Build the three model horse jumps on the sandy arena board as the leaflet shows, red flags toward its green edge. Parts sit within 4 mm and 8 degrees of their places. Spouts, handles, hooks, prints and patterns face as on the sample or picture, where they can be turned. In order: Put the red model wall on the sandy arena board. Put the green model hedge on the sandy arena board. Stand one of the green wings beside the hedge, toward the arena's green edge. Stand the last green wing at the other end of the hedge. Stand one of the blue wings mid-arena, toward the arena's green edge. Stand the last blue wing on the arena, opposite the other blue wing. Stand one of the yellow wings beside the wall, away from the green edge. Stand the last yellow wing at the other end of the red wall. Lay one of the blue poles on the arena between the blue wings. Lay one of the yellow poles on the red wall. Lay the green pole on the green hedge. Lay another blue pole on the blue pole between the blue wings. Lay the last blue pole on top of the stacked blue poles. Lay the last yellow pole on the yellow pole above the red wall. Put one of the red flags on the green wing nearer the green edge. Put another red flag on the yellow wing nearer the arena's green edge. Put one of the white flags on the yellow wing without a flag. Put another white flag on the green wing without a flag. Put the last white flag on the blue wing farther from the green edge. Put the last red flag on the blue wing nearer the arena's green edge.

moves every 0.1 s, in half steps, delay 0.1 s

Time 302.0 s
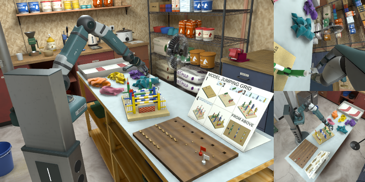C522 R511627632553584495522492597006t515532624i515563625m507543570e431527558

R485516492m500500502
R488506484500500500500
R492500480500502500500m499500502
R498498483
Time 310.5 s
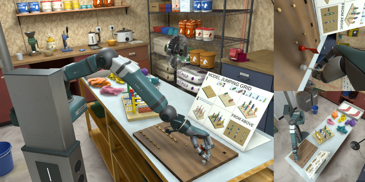C522 R564658442521574436595500532000t515538624i517554626m506543574e465559490

Rt500502499
Rt500506497i501493497m501500498
Rt501508497i501493497m501500497
Rt501511497
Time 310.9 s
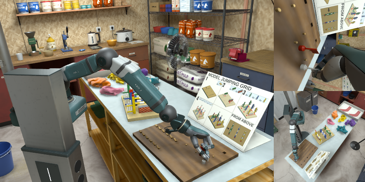C522 R564658442521574436595500532000t515538625i517551626m506543573e465559490

Rt501511497i501494498m500500497
Rm500500497
Rm500500497
R500496500
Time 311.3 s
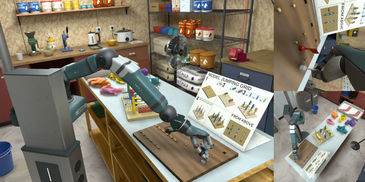C522 R564658442521574436595500532000t515538625i517550625m507543569e465559490

R500480500m500500497
R500458503
R498434504
R497418508i501495498m500501497
